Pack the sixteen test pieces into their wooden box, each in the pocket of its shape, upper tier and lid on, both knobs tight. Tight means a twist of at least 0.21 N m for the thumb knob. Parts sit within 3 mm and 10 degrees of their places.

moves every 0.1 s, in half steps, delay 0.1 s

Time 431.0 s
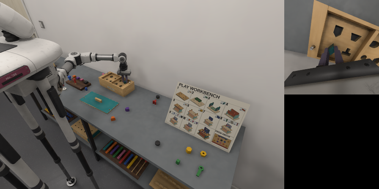C538 R458690541501600500401500513018e368627529

hold
hold
R500500500500500502514
R500500500500500502507
hold
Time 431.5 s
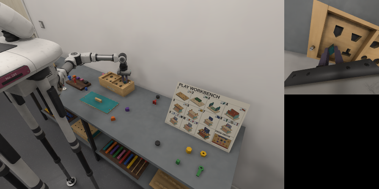C538 R458690541500600500401500513018e368627529

hold
hold
hold
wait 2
R500490500
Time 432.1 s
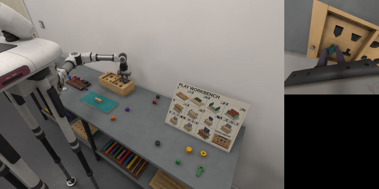C538 R458690541500600500401500513025e368627529

R500474500
R505454497
R513442491e507482498
R531450475e524486496
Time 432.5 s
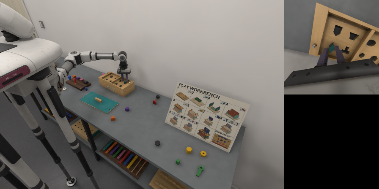C538 R458684541500600500401500513025e368624529

R550468457500500500517e545486493
R571486442
R581496432
R587500427500498500500
